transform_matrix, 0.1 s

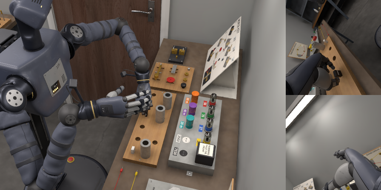R 498 -90 385, 33 93 -14, 92 -28 29, 96, tips 15 -12 123, 21 106 124, 4 106 125, -13 107 122, -28 104 102. L 441 198 5, 33 3 -94, -8 100 0, 15, tips 15 -27 124, 15 -70 125, 6 -43 74, -10 -40 66, -22 -39 59. Base. Camera 790 -815 1072, -25 70 -67, 94 34 0
right matrix: -0.229 0.916 0.329 0.498 0.223 -0.279 0.934 -0.090 0.947 0.287 -0.141 0.385; gripper: 0.096; thumb: 0.015 -0.012 0.123; index: 0.021 0.106 0.124; middle: 0.004 0.106 0.125; ring: -0.013 0.107 0.122; little: -0.028 0.104 0.102
left matrix: -0.941 -0.082 0.327 0.441 -0.078 0.997 0.027 0.198 -0.328 0.000 -0.945 0.005; gripper: 0.015; thumb: 0.015 -0.027 0.124; index: 0.015 -0.070 0.125; middle: 0.006 -0.043 0.074; ring: -0.010 -0.040 0.066; little: -0.022 -0.039 0.059
base: 0.000 0.000 0.000

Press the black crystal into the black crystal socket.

right matrix: -0.229 0.916 0.329 0.498 0.223 -0.279 0.934 -0.091 0.948 0.287 -0.140 0.385
left matrix: -0.941 -0.083 0.329 0.442 -0.078 0.997 0.026 0.198 -0.330 -0.001 -0.944 -0.002; gripper: 0.010; thumb: 0.015 -0.031 0.124; index: 0.015 -0.066 0.125; middle: 0.006 -0.043 0.075; little: -0.021 -0.039 0.060
